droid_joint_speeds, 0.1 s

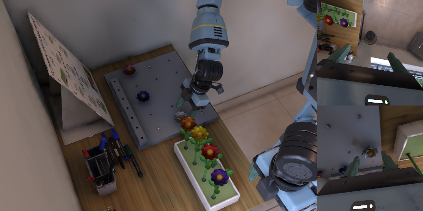R joints 84 56 -114 113 38 -54 81, 422 -290 77, 39 -1 -92, 1 100 0, 64. L joints 119 35 -90 83 -75 103 -130, 500 208 466, 0 0 -100, 0 100 0, 110. Torso joints 508. Base. Camera 812 362 1178, -24 -53 -81, -91 41 -1

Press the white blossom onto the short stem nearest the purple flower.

[-0.20, -0.12, 0.02, -0.29, -0.12, 0.23, -0.01, 0.42, 0.00, 0.01, 0.00, 0.02, 0.00, 0.00, 0.01, 0.00, 0.000, 0.000, 0.000, 0.00]
